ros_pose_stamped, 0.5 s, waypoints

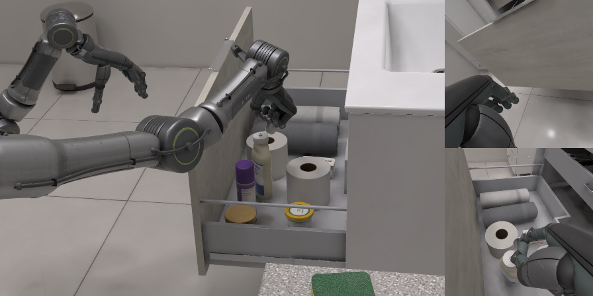R 834 38 228, -33 34 -88, 94 18 -28, 0, tips 39 93 113, 35 131 144, 6 48 76, -12 45 70, -26 44 65. L 623 338 259, 0 0 -100, -100 0 0, 114, tips 18 13 147, 25 -124 148, 5 -124 149, -15 -125 145, -33 -123 122. Camera -63 -1275 1062, 45 75 -49, 83 -55 -7
right_pose: {position: {x: 0.8335, y: 0.0384, z: 0.2283}, orientation: {x: -0.640, y: -0.729, z: -0.020, w: 0.242}}
right_gripper: {position: 0.0000}
right_thumb: {thumb_x: 0.0392, thumb_y: 0.0930, thumb_z: 0.1127}
right_index: {index_x: 0.0347, index_y: 0.1308, index_z: 0.1444}
right_middle: {middle_x: 0.0062, middle_y: 0.0480, middle_z: 0.0762}
right_ring: {ring_x: -0.0117, ring_y: 0.0449, ring_z: 0.0702}
right_little: {little_x: -0.0263, little_y: 0.0443, little_z: 0.0652}
left_pose: {position: {x: 0.6229, y: 0.3382, z: 0.2591}, orientation: {x: 0.707, y: -0.707, z: 0.000, w: 0.001}}
left_gripper: {position: 0.1142}
left_thumb: {thumb_x: 0.0179, thumb_y: 0.0126, thumb_z: 0.1470}
left_index: {index_x: 0.0251, index_y: -0.1241, index_z: 0.1484}
left_middle: {middle_x: 0.0048, middle_y: -0.1245, middle_z: 0.1491}
left_ring: {ring_x: -0.0149, ring_y: -0.1251, ring_z: 0.1447}
left_little: {little_x: -0.0334, little_y: -0.1230, little_z: 0.1224}

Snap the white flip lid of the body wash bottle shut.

right_pose: {position: {x: 0.8457, y: 0.0378, z: 0.2120}, orientation: {x: -0.646, y: -0.721, z: -0.058, w: 0.246}}
right_thumb: {thumb_x: 0.0392, thumb_y: 0.0931, thumb_z: 0.1128}
right_middle: {middle_x: 0.0063, middle_y: 0.0475, middle_z: 0.0766}
right_ring: {ring_x: -0.0118, ring_y: 0.0449, ring_z: 0.0701}
right_little: {little_x: -0.0260, little_y: 0.0443, little_z: 0.0651}
